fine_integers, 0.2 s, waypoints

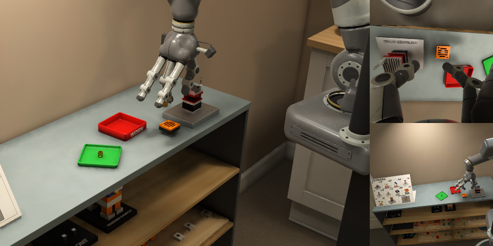R 414 311 112, 0 4 -100, -19 98 4, 50, tips 0 -38 176, 30 125 157, 0 35 178, -30 124 158. Camera -645 1317 757, 64 -63 -45, -68 -73 6
41431,31103,11188,-3063,31241,564,4979,0,-3770,17587,3034,12463,15705,0,3539,17848,-3034,12411,15755

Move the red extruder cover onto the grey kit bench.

42793,26802,14875,-3010,31322,477,4973,0,-3802,17587,3034,12451,15717,0,3474,17840,-3034,12465,15692
